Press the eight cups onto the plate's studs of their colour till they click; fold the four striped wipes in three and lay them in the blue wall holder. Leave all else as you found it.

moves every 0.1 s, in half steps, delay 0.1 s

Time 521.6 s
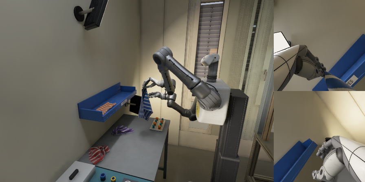C516 R531622623402518497497500600045t514520634i524581636m507582635r488582631e643672615 L515585574418557504553579469000t518455635i528447635m507447636r489448632e544516506

Lt503476490
Lt503476490
Lt503476490
Lt503476490
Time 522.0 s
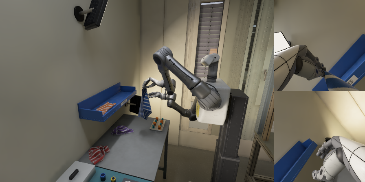C516 R531622623402518497497500600045t514520634i524581636m507582635r488582631e643672615 L515585574418557504553579469000t518455635i528447635m507447636r489448632e544516506

Lt503476490
Lt503476490
Lt503476490
Lt503476490
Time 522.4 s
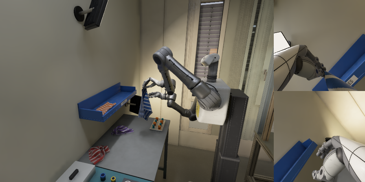C516 R531622623402518497497500600045t514520634i524581636m507582635r488582631e643672615 L515585574418557504553579469000t518455635i528447635m507447636r489448632e544516506

Lt503476490
Lt503476490
Lt503476490
Lt503476490
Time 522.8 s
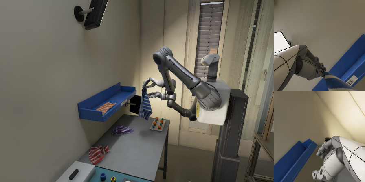C516 R531622623402518497497500600045t514520634i524581636m507582635r488582631e643672615 L515585574418557504553579469000t518455635i528447635m507447636r489448632e544516506

Lt503476490
Lt503476490
Lt503476490
Lt503476490
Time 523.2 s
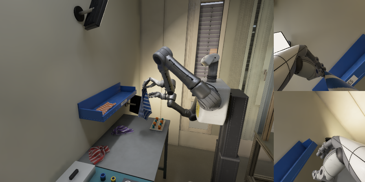C516 R531622623402518497497500600045t514520634i524581636m507582635r488582631e643672615 L515585574418557504553579469000t518455635i528447635m507447636r489448632e544516506

Lt503476490
Lt503476490
Lt503476490
Lt503476490
